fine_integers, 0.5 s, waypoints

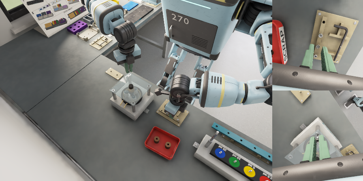R 432 -129 158, 0 0 -100, -87 49 0, 9. L 456 145 44, 0 0 -100, -100 1 0, 18. Base. Camera 872 272 781, -46 -38 -80, -60 80 -3
43176,-12938,15765,-15859,27103,-22,861,45605,14545,4445,-22036,22360,-52,1842,0,0,0

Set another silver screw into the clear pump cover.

43175,-12940,15752,-15851,27107,-25,0,45534,14535,2572,-22030,22370,-56,1790,14,7,1
